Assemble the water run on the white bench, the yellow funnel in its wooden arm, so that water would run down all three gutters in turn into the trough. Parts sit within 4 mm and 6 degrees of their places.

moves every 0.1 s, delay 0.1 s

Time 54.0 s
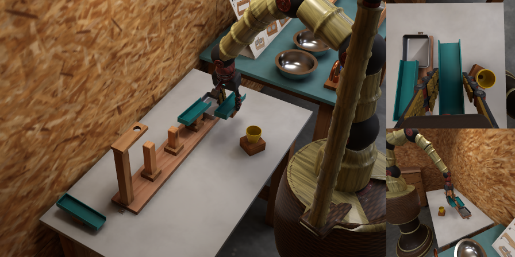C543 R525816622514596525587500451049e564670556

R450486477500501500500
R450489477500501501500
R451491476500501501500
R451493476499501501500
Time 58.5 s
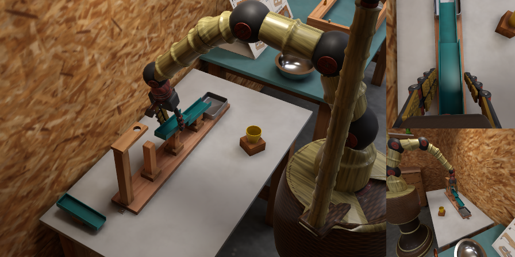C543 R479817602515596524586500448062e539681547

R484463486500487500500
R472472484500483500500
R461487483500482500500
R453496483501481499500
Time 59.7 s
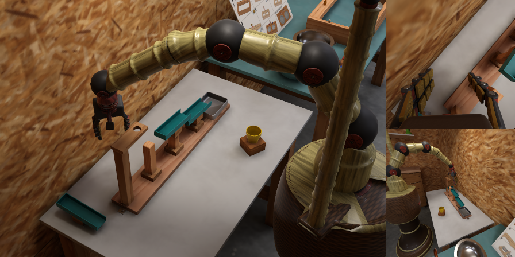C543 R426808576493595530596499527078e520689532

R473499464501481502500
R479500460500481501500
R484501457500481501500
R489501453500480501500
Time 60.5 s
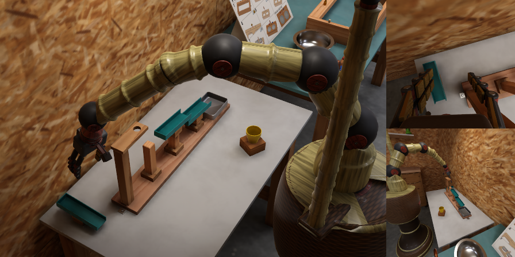C543 R413811533474594522564499577078e519687515

R500527456500484501500
R501540469499489500500
R500546482499494500500
R501540493499497501500
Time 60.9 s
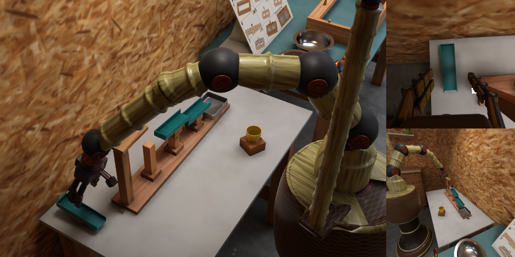C543 R412829521472594518552499586078e515696510

R502528499
R502512501
hold
R502498500
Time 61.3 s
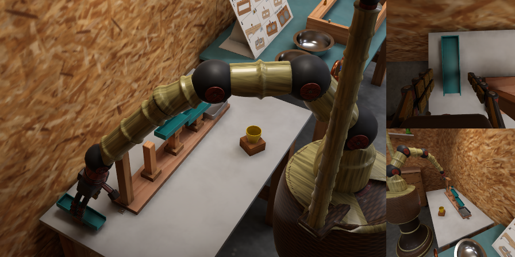C543 R413835521471594517551500586078e513701510

hold
R501500501
R498507502
R496516504501500500500
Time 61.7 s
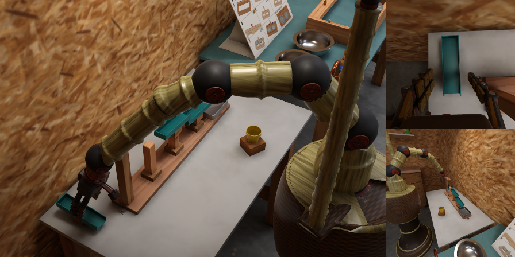C543 R412836521471594517551500586078e513702510

R494523506
R493524506501500501460
R494520505500500501460
R496514503500500501460
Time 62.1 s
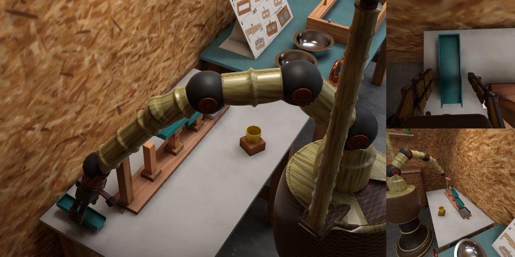C543 R409847524471594518551499586078e509712511

R498505502
hold
R502497500
hold
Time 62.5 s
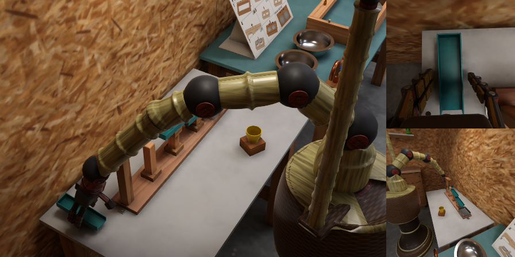C543 R408849524470594518551499586074e508714511

R501499500500500500460
R501498500500500500460
R501498500500500500460
R502497500500500500460
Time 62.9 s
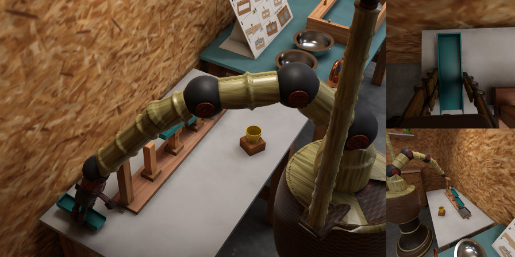C543 R408849524471594518551499586049e508714511

R502497500500500500490
R502496500500500500490
R503487499500499500490
R507478496500498501500
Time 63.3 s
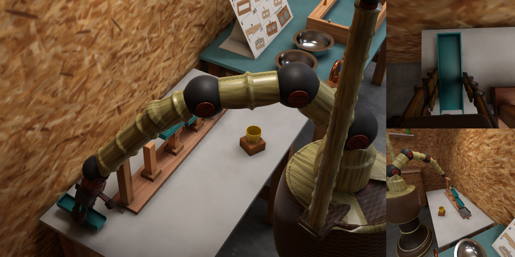C543 R408848524471594518551499586049e508712511

R521475488500492500500
R537477481500486500500
R545480478500483500500
R548483480500482499500
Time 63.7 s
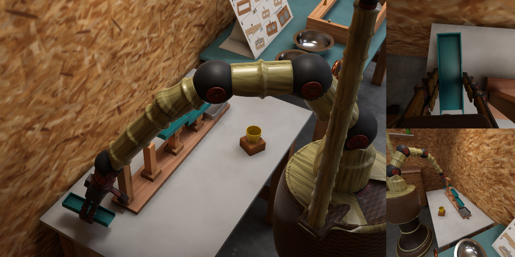C543 R421838517467593513535500594049e517697509

R549485487500482498500
R548484495500482498500
R545483502500483499500
R542484506500485499500
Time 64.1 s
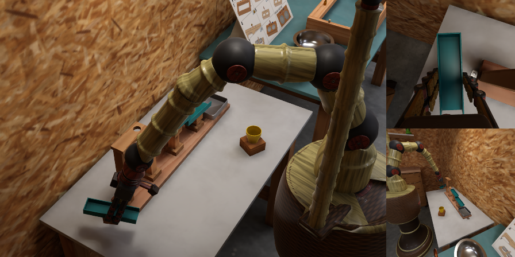C543 R441832514465594504509499600049e528681511

R538485509500486499500e517480511
R536485511500487499500
R536485512500487499500
R537482516500486499500
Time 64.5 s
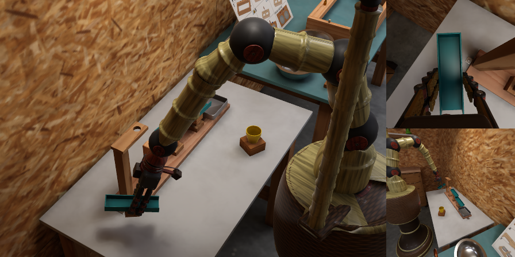C543 R457826518466594497489499599049e540674516

R541480522500484499500
R540478528500482500500e536490518
R537478533500482500500
R529479539500482499500
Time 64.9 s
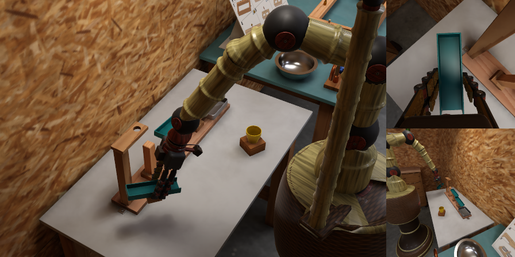C543 R474817530467594489464499593049e559669522

R522478544500482499500
R514478547501482499500
R507479549501482499500
R500481548501484499500
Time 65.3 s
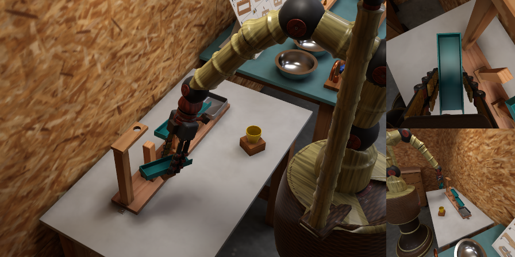C543 R480809549472594480440499580049e565668531

R494483544501485500500
R489486537501486500500
R482488531501487500500
R476490526501488500500
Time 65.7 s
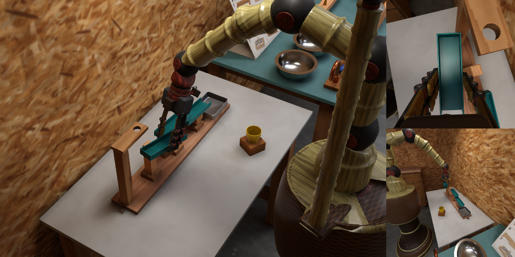C543 R475803566478594475424499565049e559671540

R473492522501489500500
R475495517500490500500
R481500513500493501500
R490501508500496501500
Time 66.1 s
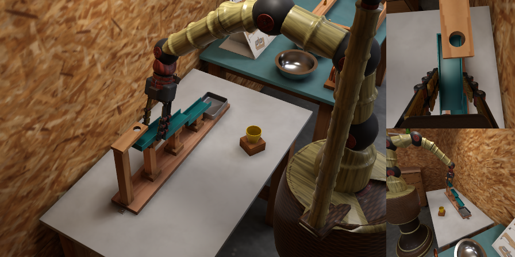C543 R463802574483594472415500553049e550677547

R497499503
hold
hold
R502499500
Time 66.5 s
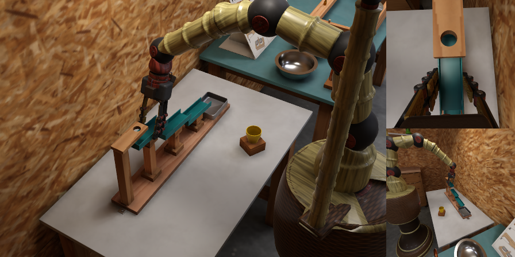C543 R463802574482594472415499552049e549677547

R501503500
R501507500499501501500
R502508499
R502506500
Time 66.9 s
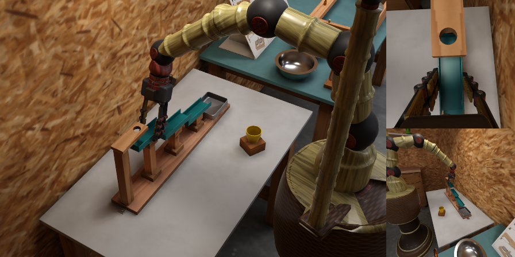C543 R463805574482594471415499553049e548679548

R502504500
R502505500
R502507500
R501508500
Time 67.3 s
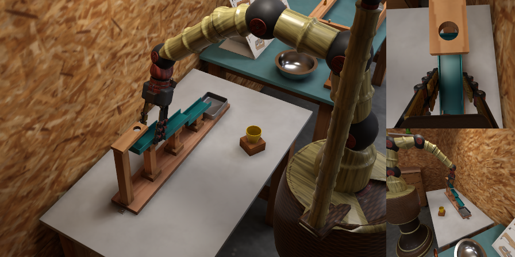C543 R463809574482594471415499553049e547681549

R501504500
hold
hold
hold
R502500499500500500513
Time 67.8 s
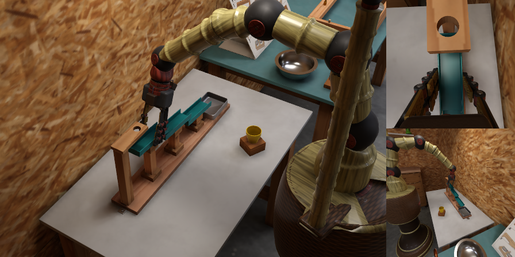C543 R463810574481594471415499553049e547681549

hold
hold
hold
hold
hold
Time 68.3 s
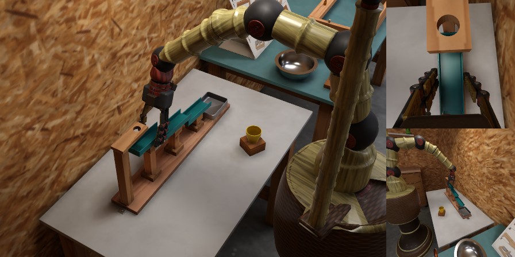C543 R463810574482594471415499553062e547682549

hold
R501498500
hold
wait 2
R504487503500500500524
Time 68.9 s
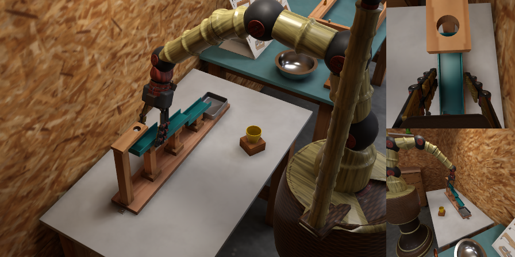C543 R463810574482594471415499553062e547682549

R508477507500501500500
R516470513500507500500
R527473516500512500500
R538484518500515500500
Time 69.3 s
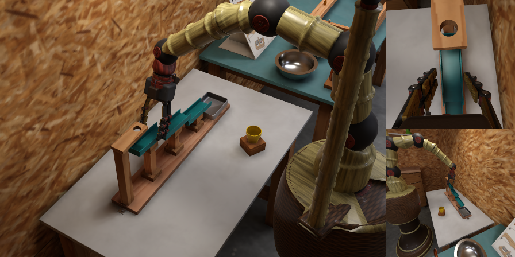C543 R467802578480594473419499559062e554674548

R548499519500517500500
R551506520499518499500
R551506520500517499500
R551507520500517499500
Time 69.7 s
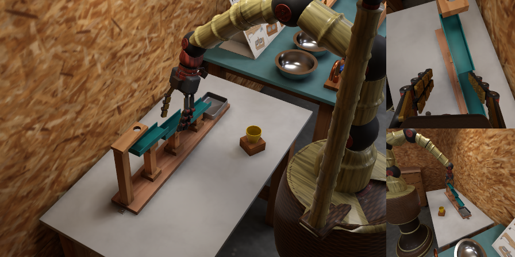C543 R487801587473594478436500577086e568669547

R552508518500517499500
R552509518500518499500
R552510518500518499500
R551513517500517499500
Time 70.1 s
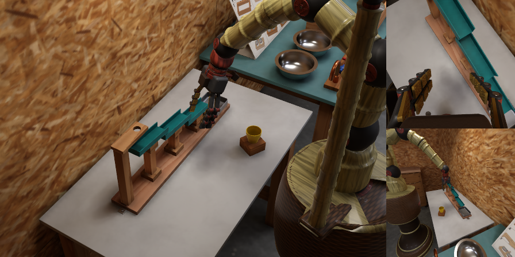C543 R509805595468594486459500591086e579666546

R551514517500517499500
R551516516500518499500
R551517515500518499500
R550518514501517499500
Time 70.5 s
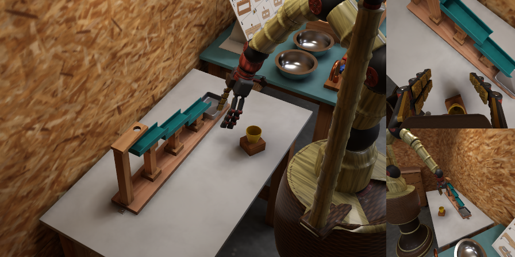C543 R531812602465594494485501599086e588667547

R550519514501517499500
R550519514500517499500
R547519513500516499500
R535518510501512498500
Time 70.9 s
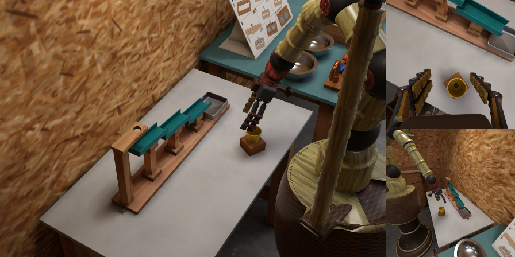C543 R552821608465594503510501599086e596671549

R521516505501508498500
R508509502
hold
hold
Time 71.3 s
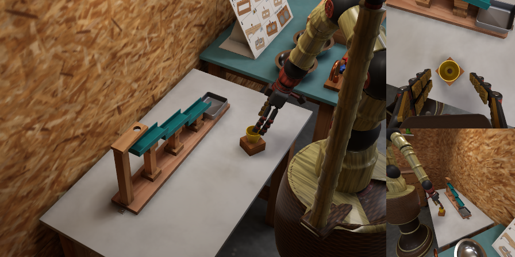C543 R560826610466594506520500598086e597673550

R501498499500500500500
hold
hold
R497507499
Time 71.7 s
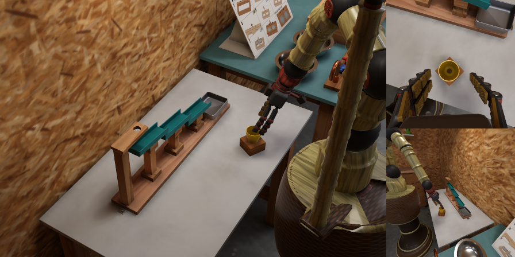C543 R560826610467594506520500598086e597673550

R494515498
R492519498
R492518498501499500460
R493516499501500500460
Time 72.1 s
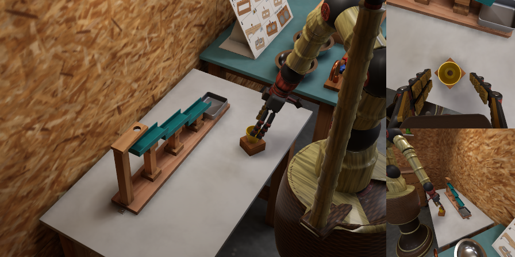C543 R557834609467594506519500598086e595679554

R495513500500500500460e494510511
R498507499e496505510
R500501500501500501460e498501504
R501498499501500501460e500500501
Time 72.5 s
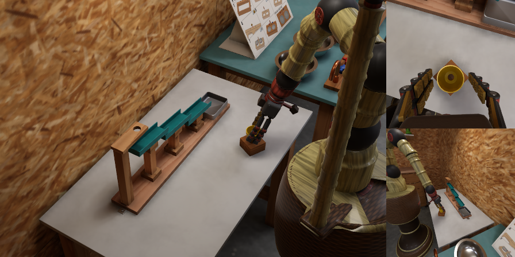C543 R556838610467594506519501598073e593682556

R501498499500500500460e499501501
R500498499500500500460e499501502
R500499499500500500490e499501502
R500499499500500500490
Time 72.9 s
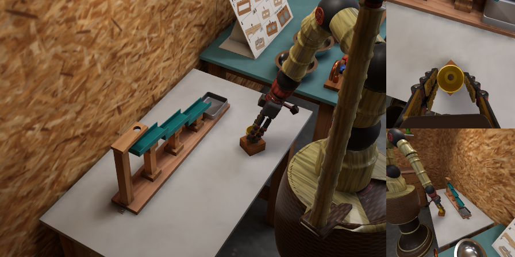C543 R556838610467594506519500598055e593682556

R501499499500500500490
hold
hold
hold
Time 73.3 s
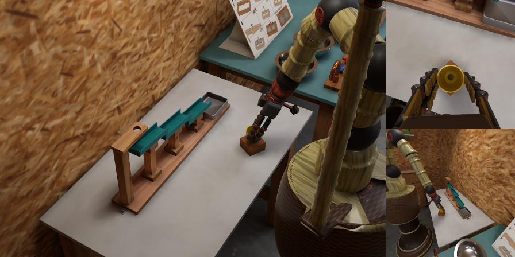C543 R556838610467594507519500598055e593682556

R500499499
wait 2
R500488498
R500475498
R496460498
R490453494
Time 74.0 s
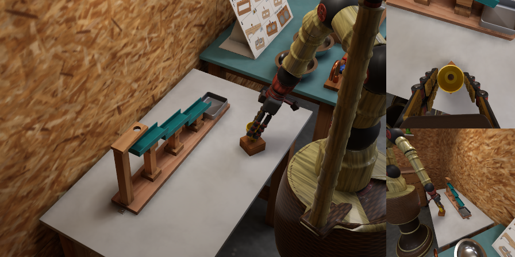C543 R554826609467594507520499598055e594674552

R478455489
R467462483
R460466481
R459466480
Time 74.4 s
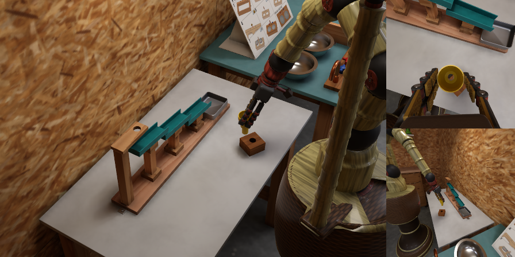C543 R542812603467594508520499598055e591662543

R460466480
R460466480
R460466480
R460466479
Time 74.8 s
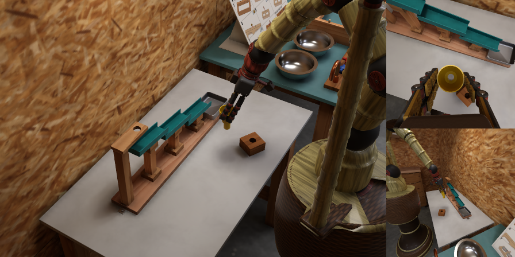C543 R523796594467594508520499598055e588653535

R460467479
R460467480
R459468480
R459469479
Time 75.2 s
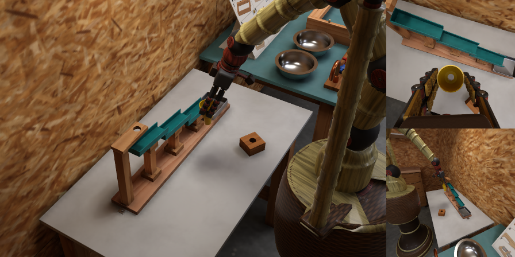C543 R507785586467594507520499598055e586647530

R458470478499500501500
R458471478
R458473477
R457475477
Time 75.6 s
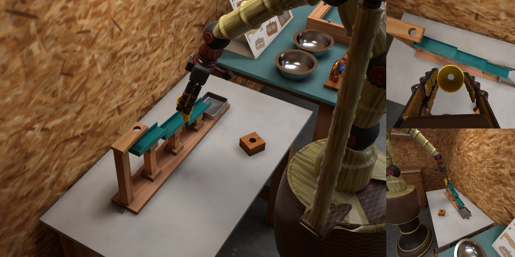C543 R486772575467594507520499598055e581644527

R457476476
R457478476
R456479475
R457480475
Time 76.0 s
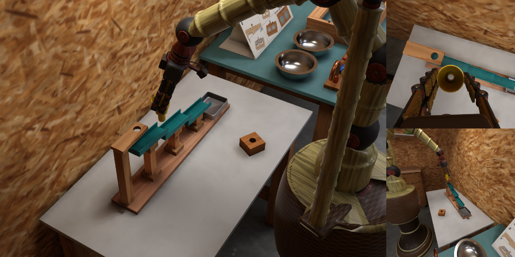C543 R469764566467594507520499598055e574644525

R462485478
R469492482
R482504489
R494511496
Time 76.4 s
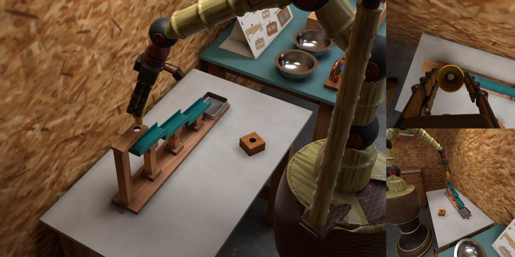C543 R454763558467594507520500598055e565646524

R501509500
hold
R502498500
hold
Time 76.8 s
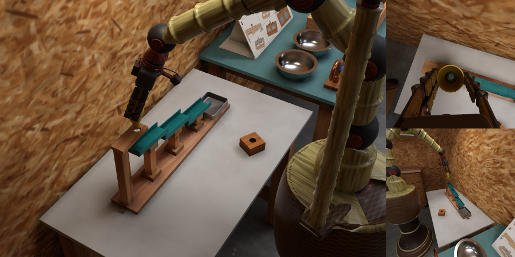C543 R454765559466594507520500598055e565647525

R501499500
R501503503
R502507505
R502508504
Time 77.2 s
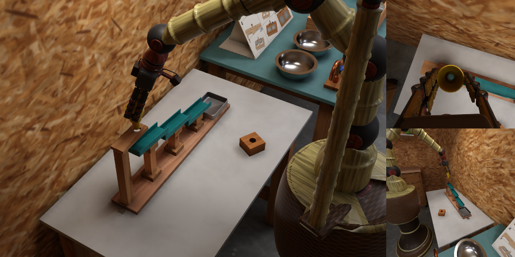C543 R454767560466594507520500598055e563648526

R502507501
R502509499
R501513499
R501516500
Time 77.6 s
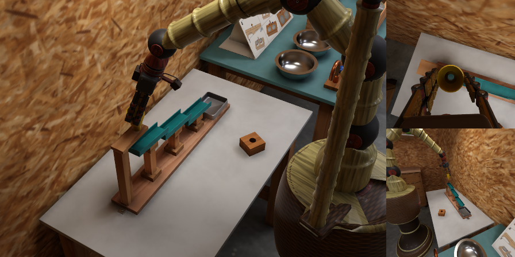C543 R454773560467594507520500598055e561649526

R501517500
R502510500
hold
hold
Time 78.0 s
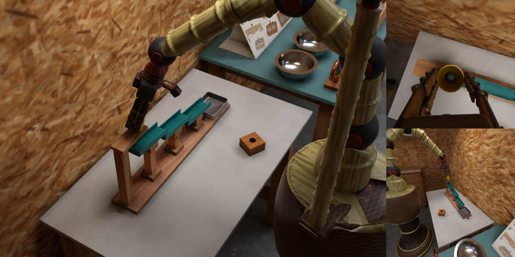C543 R454776560466594507520500598055e559651527

hold
R502500500500500499515
hold
hold
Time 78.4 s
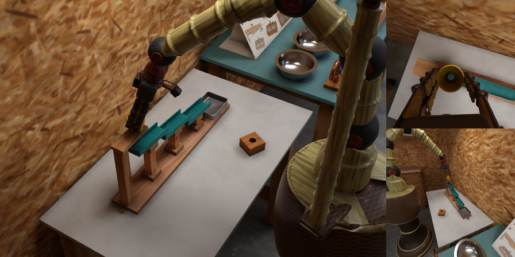C543 R454776560467594507520500598055e559651527

hold
R501498500
hold
hold
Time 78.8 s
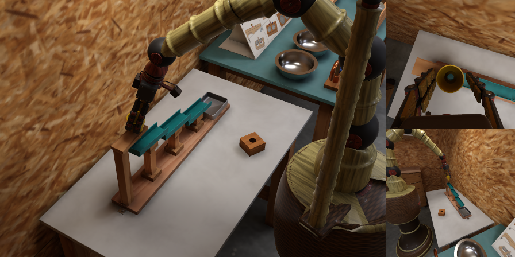C543 R454777560467594507520500598070e559651527

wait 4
R502497500
hold
hold
hold
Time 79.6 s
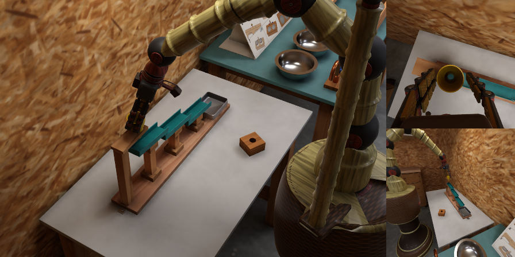C543 R454777560467594507520500598070e559651527

R506488500500500501530
R511476499
R518463496
R525457493
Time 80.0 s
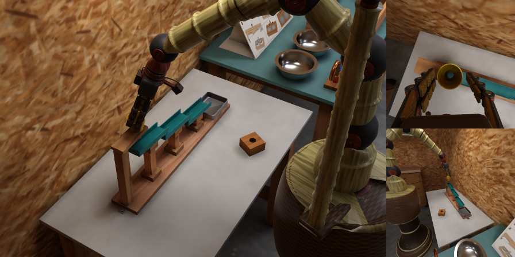C543 R457770560466594507520500598071e566647525

R534461490
R540470488500500499500
R536481489
R526489492
